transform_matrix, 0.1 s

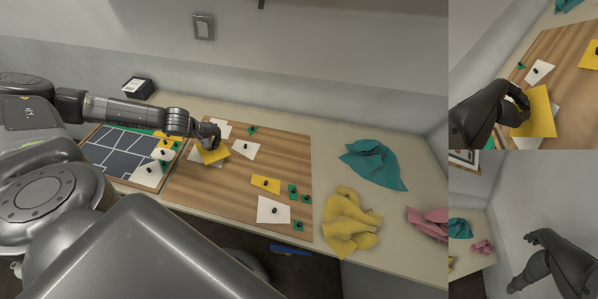R 349 -464 622, 0 0 -100, 87 -50 0, 96, tips 15 -12 123, 21 106 124, 4 106 125, -13 107 122, -28 104 102. L 385 312 72, 2 -1 -100, -98 20 -2, 5, tips 15 -35 124, 24 -55 125, 6 -56 125, -10 -43 56, -22 -41 51. Base. Head 33 52. Camera 55 41 602, 51 34 -79, 55 -84 0
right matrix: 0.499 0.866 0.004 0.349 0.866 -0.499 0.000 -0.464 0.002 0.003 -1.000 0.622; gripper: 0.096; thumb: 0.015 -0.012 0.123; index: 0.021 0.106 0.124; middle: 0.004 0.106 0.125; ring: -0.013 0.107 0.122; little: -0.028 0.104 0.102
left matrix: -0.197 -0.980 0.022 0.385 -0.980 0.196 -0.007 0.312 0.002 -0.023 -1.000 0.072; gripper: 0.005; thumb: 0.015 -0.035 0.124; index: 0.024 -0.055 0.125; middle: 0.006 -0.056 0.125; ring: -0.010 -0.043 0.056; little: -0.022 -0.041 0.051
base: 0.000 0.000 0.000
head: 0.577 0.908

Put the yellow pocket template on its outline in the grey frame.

right matrix: 0.499 0.866 0.004 0.348 0.866 -0.499 0.000 -0.464 0.002 0.004 -1.000 0.623
left matrix: -0.015 -1.000 0.017 0.357 -1.000 0.014 -0.008 0.380 0.008 -0.017 -1.000 0.073; gripper: 0.000; thumb: 0.016 -0.048 0.120; index: 0.022 -0.048 0.123; middle: 0.006 -0.050 0.123; little: -0.021 -0.041 0.051
